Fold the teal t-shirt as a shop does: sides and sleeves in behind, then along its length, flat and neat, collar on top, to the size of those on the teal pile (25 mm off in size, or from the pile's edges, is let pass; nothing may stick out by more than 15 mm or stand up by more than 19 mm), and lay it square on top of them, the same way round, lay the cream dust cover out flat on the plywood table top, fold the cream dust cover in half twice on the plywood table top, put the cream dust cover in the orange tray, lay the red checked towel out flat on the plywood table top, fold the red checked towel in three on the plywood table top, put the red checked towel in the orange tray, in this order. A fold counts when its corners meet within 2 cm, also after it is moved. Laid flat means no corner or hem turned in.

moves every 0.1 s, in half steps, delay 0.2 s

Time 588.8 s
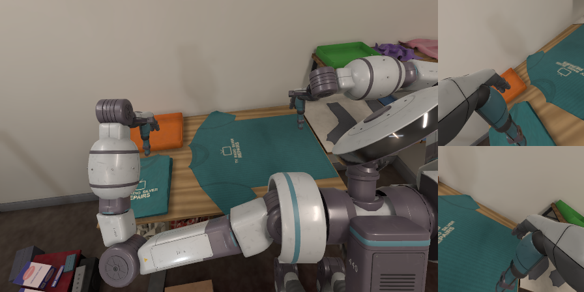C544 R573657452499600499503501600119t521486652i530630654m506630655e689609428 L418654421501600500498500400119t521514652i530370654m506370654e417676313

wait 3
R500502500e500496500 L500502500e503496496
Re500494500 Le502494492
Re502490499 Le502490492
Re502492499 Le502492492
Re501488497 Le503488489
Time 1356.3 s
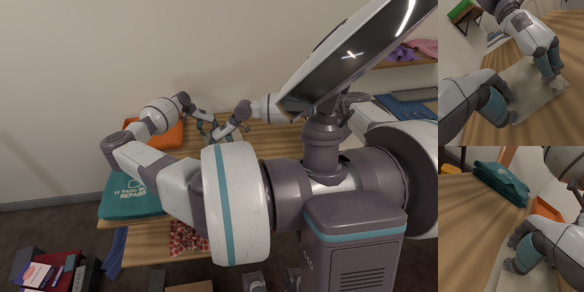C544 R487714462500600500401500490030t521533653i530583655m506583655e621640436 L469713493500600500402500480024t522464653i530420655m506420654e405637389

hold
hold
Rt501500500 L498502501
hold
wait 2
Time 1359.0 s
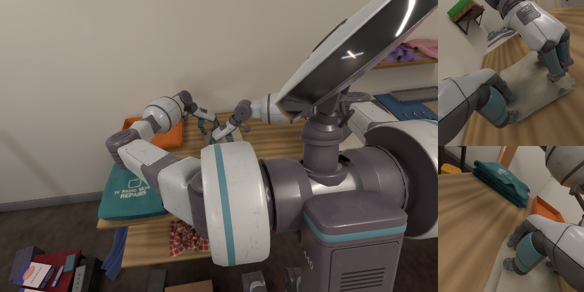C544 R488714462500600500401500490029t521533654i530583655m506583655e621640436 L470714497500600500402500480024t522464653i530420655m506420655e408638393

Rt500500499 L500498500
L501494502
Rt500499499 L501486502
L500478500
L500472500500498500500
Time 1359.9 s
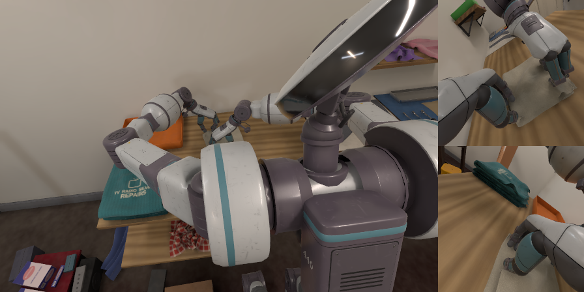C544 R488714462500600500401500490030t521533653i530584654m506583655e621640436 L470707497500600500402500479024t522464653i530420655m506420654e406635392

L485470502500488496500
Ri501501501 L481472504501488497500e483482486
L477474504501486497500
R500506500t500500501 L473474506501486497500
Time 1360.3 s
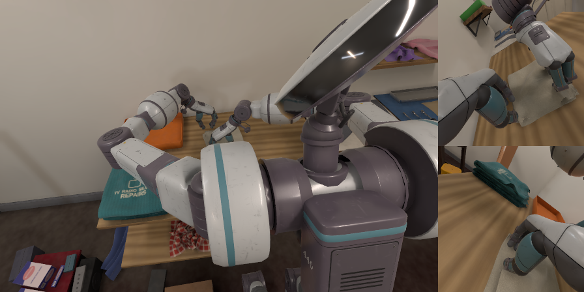C544 R488714462500600500401500490030t521533653i530584654m506583655e621640436 L468701498501600501404502471024t522464653i530420655m506420654e403632389

R499506498 L468478504501488497500
Ri500501500 L466480505501488497500
L466482505501488497500
Rt500500499 L472486507501490497500
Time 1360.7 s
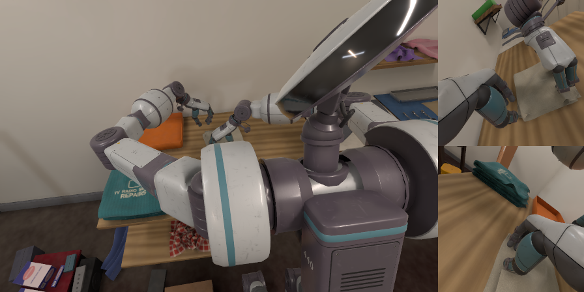C544 R487714462499600500400500490030t521533654i530583655m506583655e621640436 L462696498503600502407503462024t522464653i530420655m506420654e399630386

L478490506
R500504500 L486496503500496500500
L494498501500498500500
hold
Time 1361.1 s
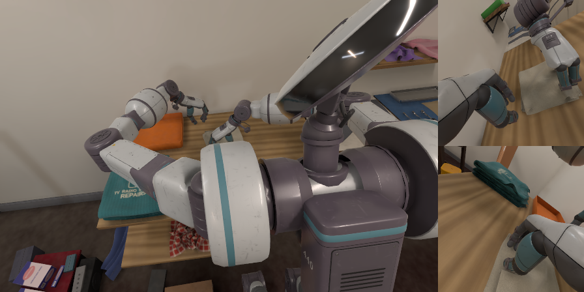C544 R487714462500600500400500490030t521533653i530583655m506583655e621640436 L457693499504600502410505457024t522464653i530420655m506420654e398629384

hold
Ri499501501
L501502502t500504500i500496500m500496500
L504502503500502500500t500507500i500493500m500493500
R502506499i500502500 L506502503500504500500t500510500i500490500m500490500
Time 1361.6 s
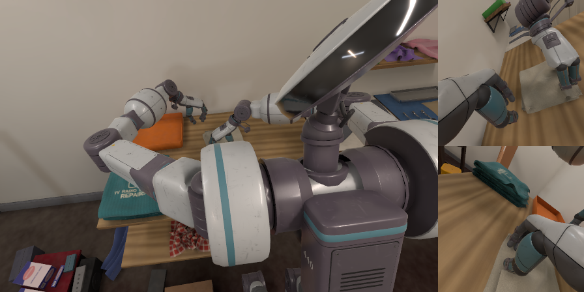C544 R487714462500600500401500490030t521533653i529583655m506583655e621640436 L457693499504600502410505456026t521465653i530419655m506419654e398629384

L508500502500506500500t500511500i500489500m500489500
L511500503500508500500t500511500i500489500m500489500
R500504500 L514500504500510500500t500512500i500489500m500489500
L515502503500510500500t500512500i500489500m500489500
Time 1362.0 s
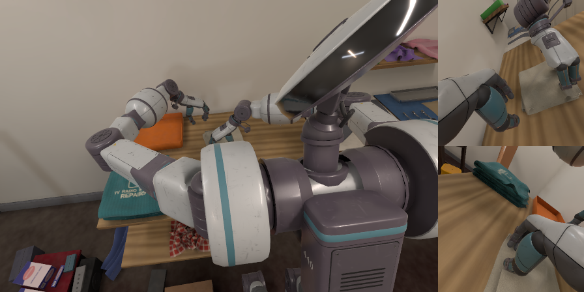C544 R488714462499600500401500490030t521533653i529583655m506583655e621640436 L458693500504600502409505460051t521477653i530406655m506406654e399630385

Rt500500501 L515502503500510500500t500512500i500489500m500489500e510494517
L515502503498510501500t500511500i500489500m500489500e512494516
Ri501502500 L516502505499510503500t500511500i500489500m500489500
L518504504501510502500t500511500i500489500m500489500
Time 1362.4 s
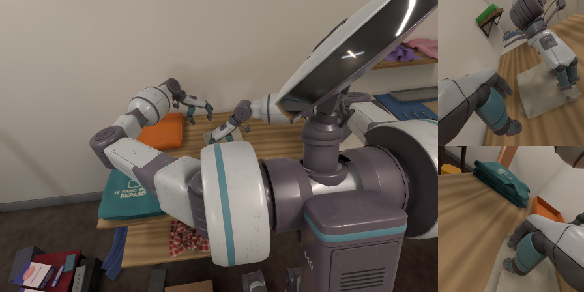C544 R487714462500600500401500490030t521533653i529583655m506583655e621640436 L461693500504600502406505467080t521492653i530392655m506392654e401629388

R500506500 L518504504500510500500t500510500i500490500m500490500
Rt500499500 L515502503500510500500
L515502503498510501500
L518504504500510500500
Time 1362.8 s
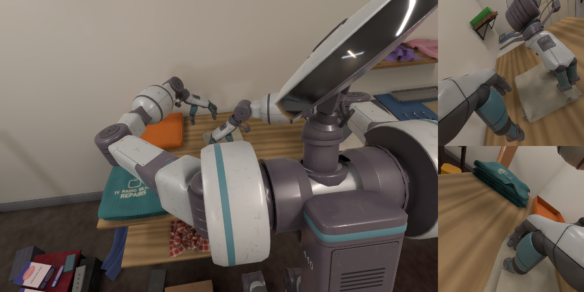C544 R488714462500600500401500490029t521533654i530584654m506583655e621640436 L465694501504600502404504473105t521504653i530379655m506380654e404630391

R500504500i500501501 L520504503500510500500
L520506503498510501500
Rt500499500 L520504503499510503500
Rt500499499 L522506502499510503500
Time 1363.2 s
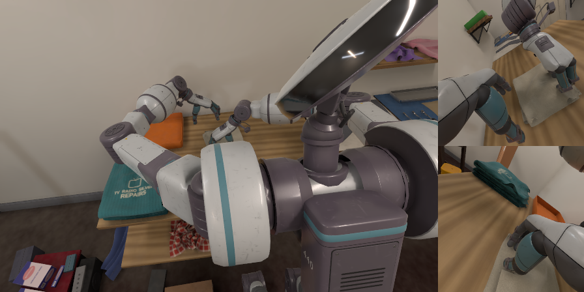C544 R487714462500600500401500490030t521533654i530583655m506583655e621640436 L469694501504600501402504480106t521505653i530378655m506379654e407631394

L522510502501510502500
L522512502501510502500
Ri499501500 L522516502499510503500
Rt500500501 L522516502499510503500
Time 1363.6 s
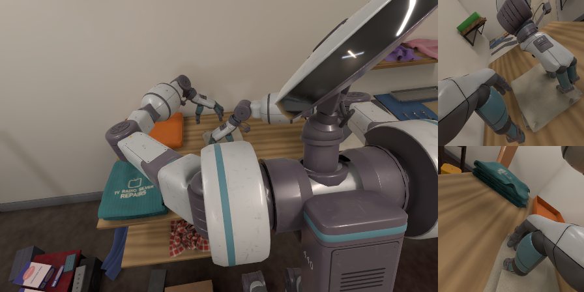C544 R487714462500600500401500490030t521532653i530583655m506583655e621640436 L473696502502600501401502487106t521505653i530378655m506379654e410632397

L524520502498510501500e519502517
Ri500502500 L524518502500510500500
L522518502501508502500
L516512500501506502500
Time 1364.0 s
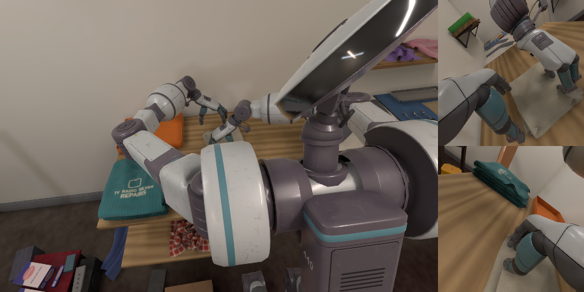C544 R487714462500600500401500490030t521532653i529583654m506583655e621640436 L478700502501600500400501495106t521505653i530378655m506379654e414633401

L513512499499506503500
L509506500
hold
hold
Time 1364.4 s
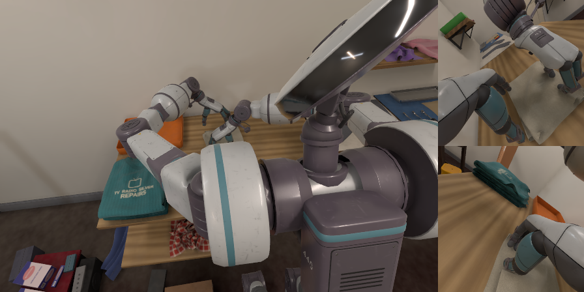C544 R487714462500600500401500490030t521533653i529583654m506583655e621640436 L481702502500600500400500499106t521505653i530378655m506379654e416634402

Ri501501501 L498502501
hold
Rt501500500
L500504500
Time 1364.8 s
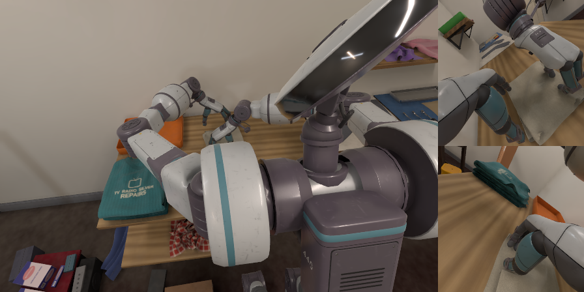C544 R487714462500600500401500490030t521533653i530583655m506583655e621640436 L481702502500600500400500499106t521505653i530378655m506379654e416634402

L500510500
L500514500
Rt500500499 L501516502
Ri500502500 L501518502
L501522502
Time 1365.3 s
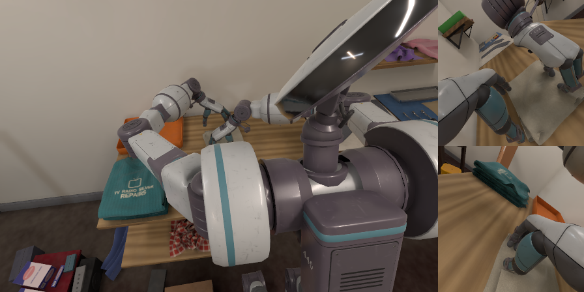C544 R487714462500600500401500490029t522533653i530583655m506583655e621640436 L481704502500600500400500499106t521505653i530378655m506379654e417635402

Ri499502500 L500522500
Rt500500501 L502520499
Rt500499501i499500500m500499500 L503520501
Rt500504499i500496499m500498499 L503520501499500498500
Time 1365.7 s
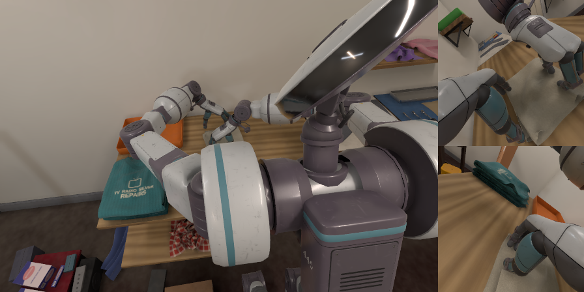C544 R487714462500600500401500490030t522533652i530583654m506583655e621640436 L481708502500600500400500499106t521505653i530378655m506379654e418637402

Rt501509498i500493499m500496499 L501520502
Rt500507498i500495499 L500516500
Rt500502500i500498500m500498500 L500510500
R502504499 L500506500
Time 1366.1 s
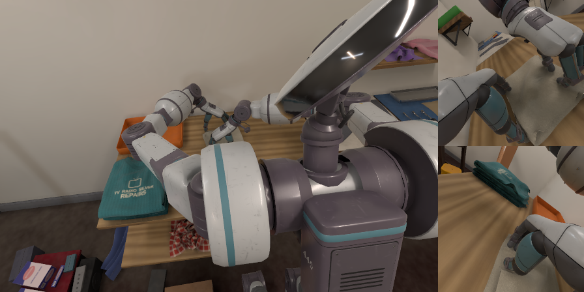C544 R487714462500600500401500490021t522538652i529579654m506581654e621640436 L481712502501600499400501499106t521505653i530378655m506379654e419639403

Rt500497501i500501500 Le500494500
Ri500501501
hold
Rt500498501
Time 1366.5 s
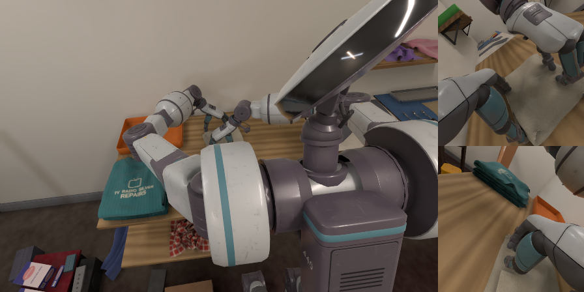C544 R488714462500600500401500490020t522538652i529578654m506579654e621640436 L481713502501600500400501499106t521505653i530378655m506379654e419639403

R500506500
hold
L499500503
R500504500m500499500
hold
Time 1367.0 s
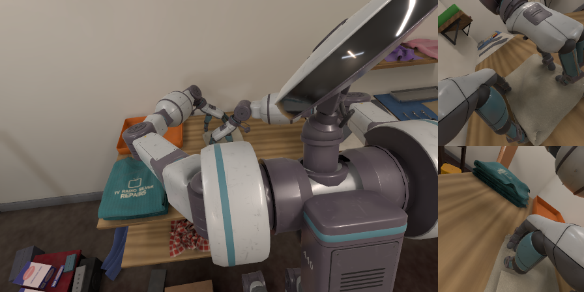C544 R487714462500600500401500490021t522537653i529578654m506579654e621640436 L481713502500600500400500499106t521505653i530378655m506379654e420639403

L498502501
hold
hold
hold
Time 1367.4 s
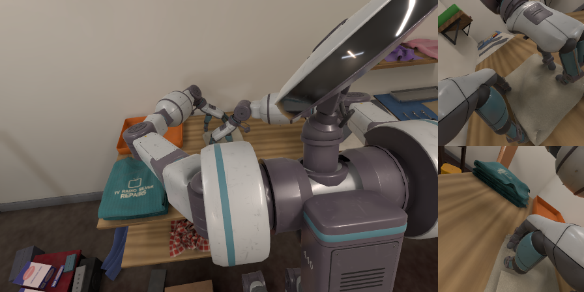C544 R487714462500600500401500490021t522536653i529578654m506579654e621640436 L481713502500600500400500499106t521505653i530378655m506379654e420639403

L500502500
L500504500
L500506500
hold
L500504500
L500504500
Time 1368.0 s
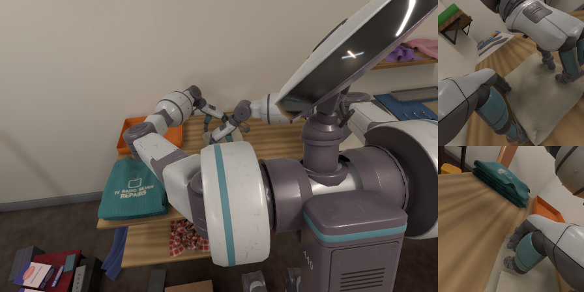C544 R487714462500600500401500490021t522536653i529578654m506579654e621640436 L481714502500600500400500499106t521505653i530378655m506379654e420639403

L500506500
hold
L500504500
hold
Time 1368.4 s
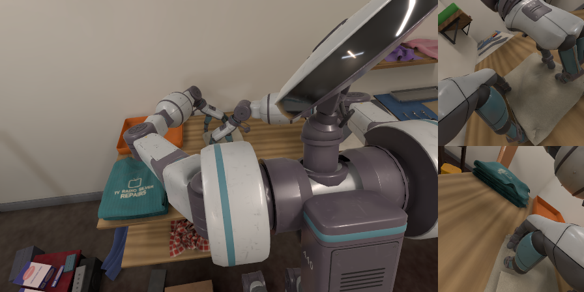C544 R487714462500600500401500490021t522536653i529578654m506579654e621640436 L481715502500600500400500499106t521505653i530378655m506379654e420640403

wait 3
L499502503
hold
L500504500
L500504500
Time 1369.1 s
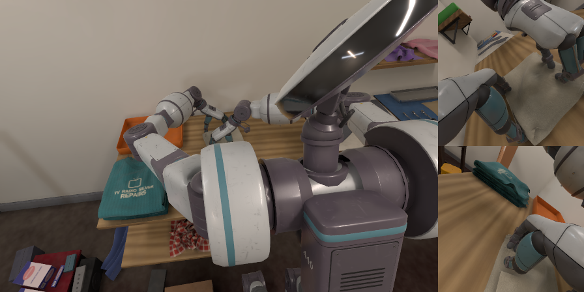C544 R487714462500600500401500490021t522536653i529578654m506579654e621640436 L481715502500600500400500499106t521505653i530378655m506379654e420640403

L500506500
hold
Li500501500
hold
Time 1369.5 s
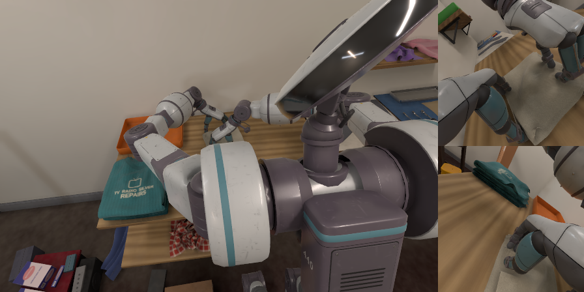C544 R487714462500600500401500490021t522536653i529578654m506579654e621640436 L481715502501600500400501499106t521505653i530379655m506379655e420640403

Lm500499501
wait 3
Lt500504500i500496500m500495500
L504506500t500507499i500493499m500490500
L507504501t501509498i500493499m500487500
L509504500t501507498i500495499m500489499
L507504501t500503499m500493499
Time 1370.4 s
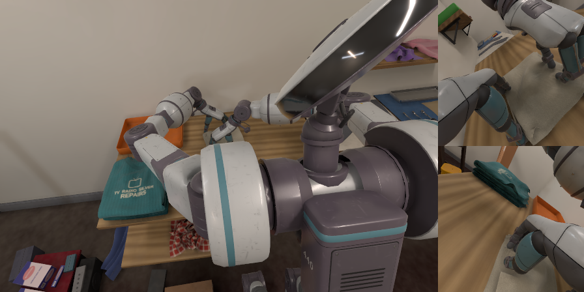C544 R487714462500600500401500490021t522536653i529578654m506579654e621640436 L482715502501600500400501499119t521512653i530372654m506371655e420640403

L507504501
L505504502t500499500m500499500
Lm500501500
L503504501
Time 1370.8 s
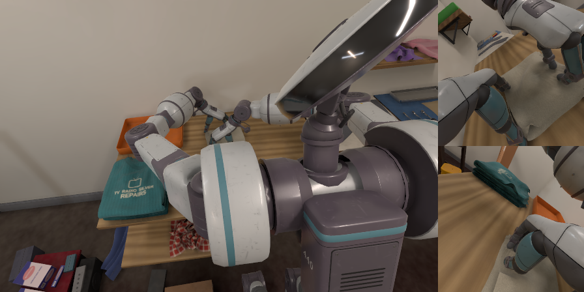C544 R487714462500600500401500490021t522536653i529578654m506579654e621640436 L483716502501600500400501499119t521514652i530370654m506365654e421640403

Lm500502500
Lm500503501
Lm500503501
Lm500504501
hold
Lm500504501
Lm500504501
Lm500504501
Lm500504501
L498504501m500505501
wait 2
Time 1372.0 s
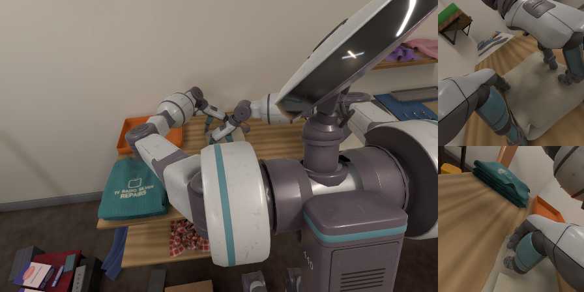C544 R487714462500600500401500490021t522536653i529578654m506579654e621640436 L484715502501600500400501499119t522514651i530371654m506370655e421641403

Lm500504500
hold
hold
hold
Lm500501501
hold
Lm499501501
hold
Lm499501500
hold
Lm499500500
Lm500500501
hold
hold
hold
Lm500499500
hold
Lm500499499
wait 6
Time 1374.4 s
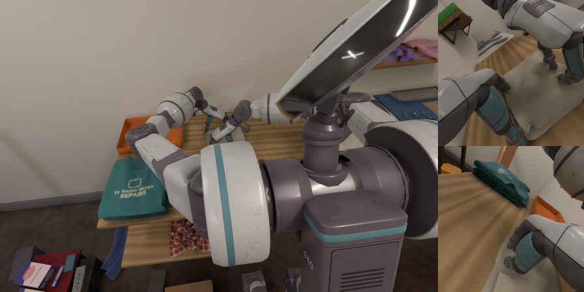C544 R487714462500600500401500490021t522536653i529578654m506579654e621640436 L483715502501600500400501499119t522514651i530371654m505369655e421641403

Lm500500501
hold
hold
hold
hold
hold
hold
Lm499499500
hold
hold
hold
hold
hold
Lm500500501
hold
hold
hold
hold
hold
Lm500500499
hold
hold
Lm501500500
hold
hold
Lm500500501
hold
hold
hold
hold
Lm500501500
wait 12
Lm500501501
hold
hold
R502502499 L500500500
R502498499 L500496500
R500490500i501502500m500501500 L500488500
R500484500 L500480500501500502500
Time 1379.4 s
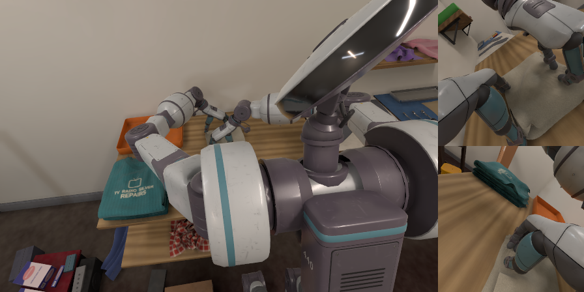C544 R488714462500600500401500490021t522536653i529578654m506579654e621640436 L483715502501600500400501498119t522514651i530371654m506370655e421640403

R500476500m500502500 L500472500501500502500m500499500
R500474500 L500470500m500499499
R498476501 L500472500
R500480500 L500478500
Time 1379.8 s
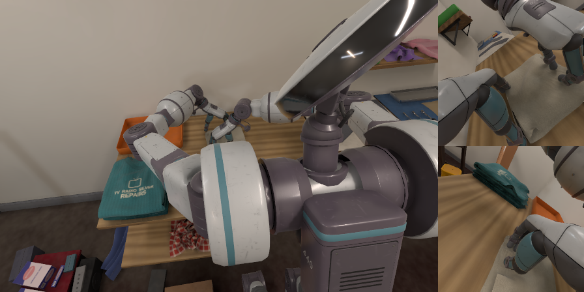C544 R488711462500600500401500490023t522536653i530580654m506580654e621638437 L483711502500600500400500498119t522514651i530371654m506370655e419638403

R500486500 L498484501
R500490500 L500488500501500502500
R500496500 L500494500
hold
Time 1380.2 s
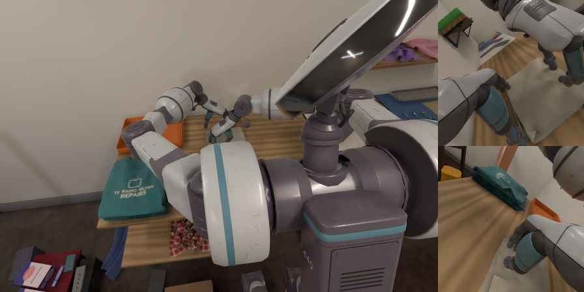C544 R487707462500600500401500490024t522536653i530580654m506581654e622637437 L483707502500600500400500499119t522514651i530371654m506370654e419637403

hold
hold
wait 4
R504496500500504500500t500497500i500503500m500502500 L496496497500496500500t500492502i500502501m500503500
R507492501500506500500t500494500i500507500m500506500 L493490495499490498500t500488502i500506501m500506500
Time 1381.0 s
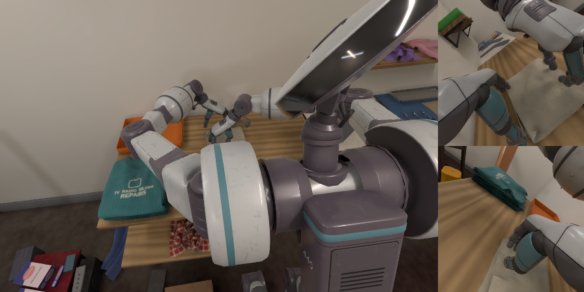C544 R487706462500600500401500490024t522536653i530580654m506581654e622637437 L483706502499600501400499499119t522514651i530371654m506370654e418636403

R512484500500512500500t500493500e519482501 L487482489499484498500t500486501i500509501m500509500
R515480498500516500500e523478501 L482478485500478500500t499487500i500510500m500510500e461484471
R520476498500520500500e530478499 L477474483500472500500t499489500i500510500m500511501e453478465
R521476497498522501500e530482497 L476472481499468498500t500490500i500510500m500511500
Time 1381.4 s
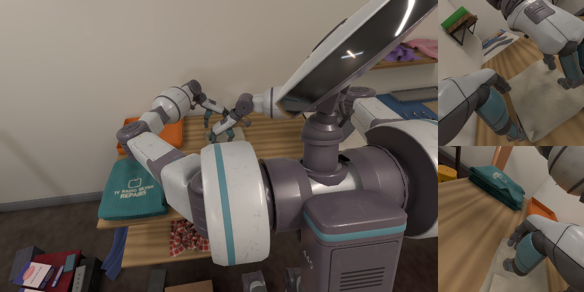C544 R490704462500600500400500498036t522529653i530586654m506586654e625634437 L481703501499600500401499488099t522499653i530381655m506379654e413635399

R522476499498524501500 L477474479499466498500t500489500i500510500m500511500
R522476499500524500500m500501500 L479474479501466497500t500489500i500510500m500511500
R522480499500522500500 L481476479501468497500t500489500i500511500m500511500
R522480502500522500500 L483478478499468498500t500491500i500511500m500511500
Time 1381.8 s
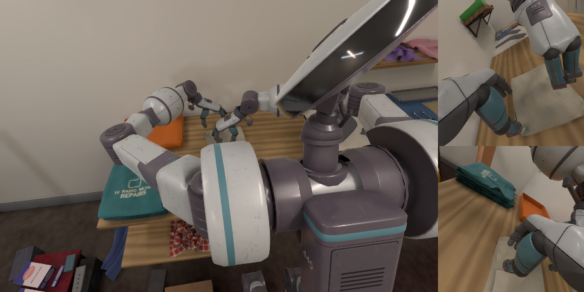C544 R494699462500600500401500514037t522529653i530587654m506587654e631630436 L476698497500600500406500465073t521486653i530393655m506393654e403631391

R522484502500524500500 L486482478500466500500t500492500i500511500m500511500
R522486502500524500500 L490486478500466500500t500492500i500511500m500511500
R519490501500524500500 L493492476499468498500t500498500i500506500m500505500e469480465
R520492503500524500500 L496496477499468498500t500498500i500506500m500505500
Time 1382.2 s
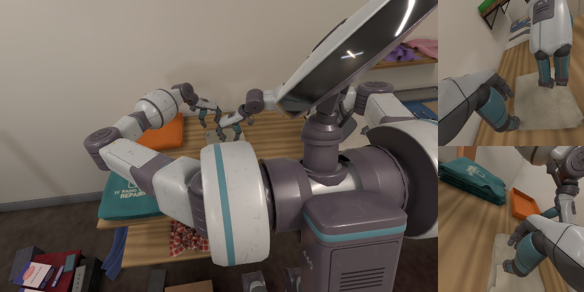C544 R499695462500600500405500530038t522528653i530587654m506587654e637629435 L473694492500600500417500444048t521475653i530407655m506407655e396627382

R520496503500524500500e517498493 L499498478500466500500t500502500i500501500m500501500
R520496503500524500500 L502498476502466499500t501492498i500507498m500503499
R518496504500524500500 L502498476502468499500t500499500i500501500m500501500
R519500505500524500500 L500504472499468498500t500498500i500502500m500501500
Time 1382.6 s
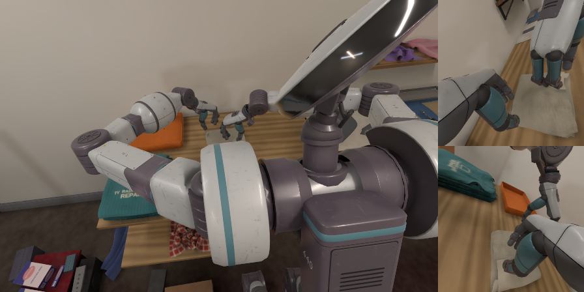C544 R503694463499600500411500546038t522528653i530587654m506587654e640629433 L473693488500600500432500426041t522473653i530413654m506411654e391624376

R518498508502524499500 L501502474498468501500t501489498i500507499m500504499
R518498508502524499500 L502502471498466501500t500500501i500499500m500501500
R518498508500524500500 L502500471500466500500
R517498509500524500500e505504497 L502498471500466500500t499506501m500499501
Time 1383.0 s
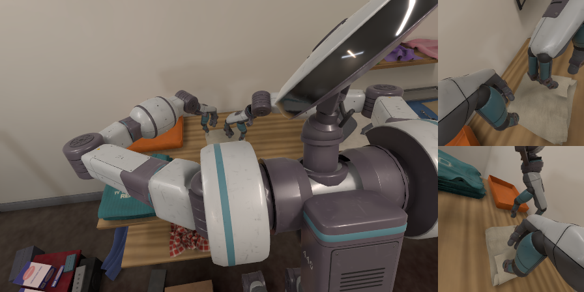C544 R506694464500600500420500561038t522528653i530587654m506587654e643632431 L473693482500600500451500413029t522465652i530418654m506414654e388624372

R517498509500524500500e502502499 L502500471500468500500
R516500512500524500500e502504499 L504502470500468500500e494502490
R517500514500526500500 L504502470500466500500
R516500512502524499500 L504498470500466500500
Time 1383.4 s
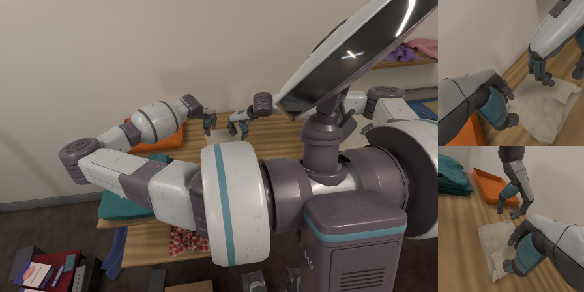C544 R510693466499600499432500573038t522528653i530587654m506587654e644633431 L474693476501600500473500404038t521471653i530413654m506413655e386625368

R515498510501522497500 L504500470498470501500
R512498509499520498500 L501500474498474501500
R508500507500516500500 L503500480500480500500
R506502506502510499500 L502500487500486500500
